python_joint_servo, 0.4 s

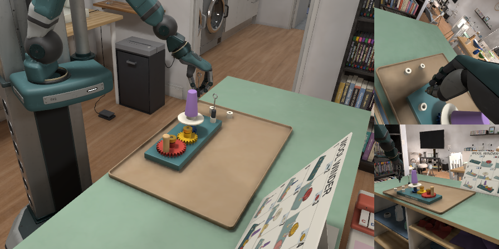R joints -49 16 122 5 2, 363 392 130, 0 1 -100, 67 74 0, 6, tips 16 34 124, 21 53 125, 4 57 126. Torso joints 569. Camera 1184 -315 640, -67 54 -52, 61 79 4
arm.servo_j([-0.858, 0.273, 2.137, 0.091, 0.028])
arm.gripper.move(0.006)
arm.move_thumb(0.016, 0.034, 0.124)
arm.move_index(0.021, 0.053, 0.125)
arm.move_middle(0.004, 0.057, 0.126)
torso.move(0.569)

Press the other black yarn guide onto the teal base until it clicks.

arm.servo_j([-0.799, 0.286, 2.218, 0.005, 0.026])
arm.gripper.move(0.000)
arm.move_thumb(0.015, 0.043, 0.122)
arm.move_index(0.021, 0.050, 0.124)
arm.move_middle(0.004, 0.051, 0.123)
